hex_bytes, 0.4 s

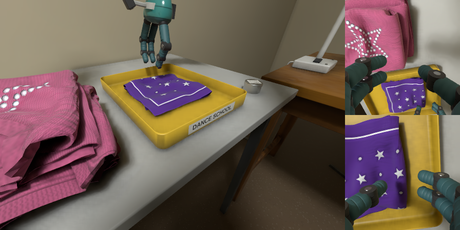R -51 100 419, -15 99 -6, -55 -4 83, 39, tips 0 -28 145, 12 28 147, -12 27 146. L -234 -32 223, 6 100 5, -41 -2 91, 40, tips 0 29 146, 12 -28 147, -12 -28 147. Base. Head -37 34. Camera 173, 0 57 82, 100 0 0

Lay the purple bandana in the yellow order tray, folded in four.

8527D980C85D7717BFB0F800800800800800800800800800AAA6297BA7FD8689ACADF800800800800800800800800800800800800800800
